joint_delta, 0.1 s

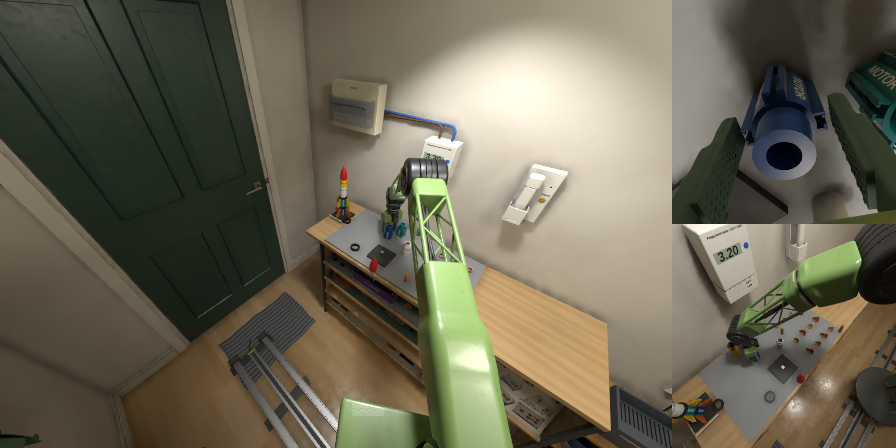R joints -5 68 66 0 46 -26, 1075 87 64, 0 0 -100, 52 -85 0, 63. Torso joints 819. Base. Camera 24 210 931, 76 14 -63, 18 -98 0

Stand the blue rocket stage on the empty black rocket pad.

R500508498500493500500
